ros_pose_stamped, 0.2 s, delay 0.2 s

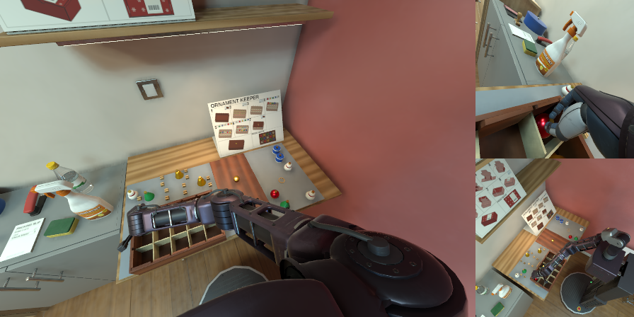R 446 251 69, 6 3 -100, 83 55 7, 1, tips 13 29 104, 14 48 105, 5 37 60, -8 34 53, -18 33 48. Base. Head -20 50. Camera 123 -27 704, 60 -22 -77, -34 -94 0
pose: {position: {x: 0.4459, y: 0.2511, z: 0.0694}, orientation: {x: 0.472, y: 0.881, z: 0.029, w: 0.018}}
gripper: {position: 0.0010}
thumb: {thumb_x: 0.0127, thumb_y: 0.0286, thumb_z: 0.1038}
index: {index_x: 0.0135, index_y: 0.0476, index_z: 0.1045}
middle: {middle_x: 0.0053, middle_y: 0.0369, middle_z: 0.0597}
ring: {ring_x: -0.0080, ring_y: 0.0337, ring_z: 0.0532}
little: {little_x: -0.0180, little_y: 0.0328, little_z: 0.0483}
base: {forward: 0.0000, left: 0.0000, turn_left: 0.000}
head: {pan: -0.350, tilt: 0.874}

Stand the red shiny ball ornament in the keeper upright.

pose: {position: {x: 0.4464, y: 0.2508, z: 0.0969}, orientation: {x: 0.472, y: 0.881, z: 0.029, w: 0.018}}
gripper: {position: 0.0000}
thumb: {thumb_x: 0.0127, thumb_y: 0.0306, thumb_z: 0.1037}
index: {index_x: 0.0135, index_y: 0.0456, index_z: 0.1045}
middle: {middle_x: 0.0053, middle_y: 0.0368, middle_z: 0.0575}
ring: {ring_x: -0.0080, ring_y: 0.0348, ring_z: 0.0504}
little: {little_x: -0.0176, little_y: 0.0341, little_z: 0.0455}
base: {forward: 0.0001, left: 0.0000, turn_left: 0.000}
